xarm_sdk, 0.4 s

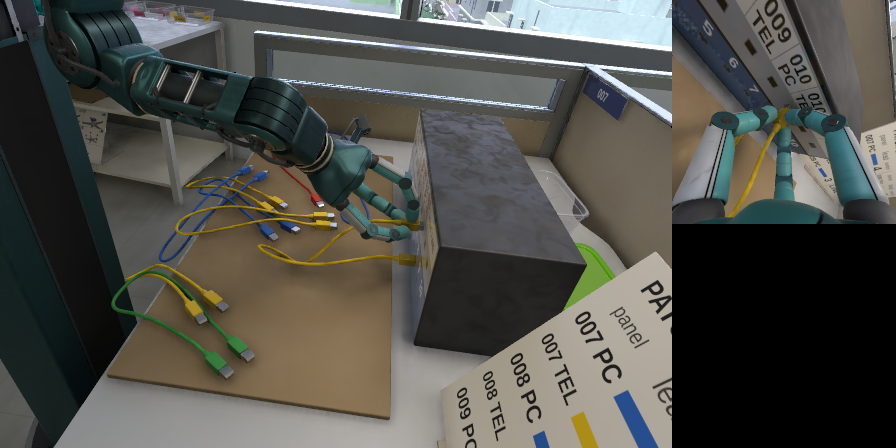R 482 -37 118, 84 -4 -54, 23 -88 42, 14, tips 0 -18 152, 9 5 150, -15 9 152. Base. Camera 394 -535 442, -2 82 -57, 100 7 7
arm.set_servo_cartesian([481.5, -37.5, 118.2, 142.2, -46.8, 44.0])
arm.set_gripper_position(83)
arm.move_thumb(0.0, -18.3, 151.7)
arm.move_index(9.0, 5.2, 149.6)
arm.move_middle(-15.5, 8.9, 151.7)
base.move(0.0, 0.0, 0.0)

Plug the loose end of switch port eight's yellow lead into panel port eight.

arm.set_servo_cartesian([468.9, -37.1, 116.2, 142.2, -46.8, 43.9])
arm.set_gripper_position(76)
arm.move_thumb(0.0, -18.1, 151.7)
arm.move_index(9.1, 5.1, 149.3)
arm.move_middle(-14.7, 8.6, 151.5)
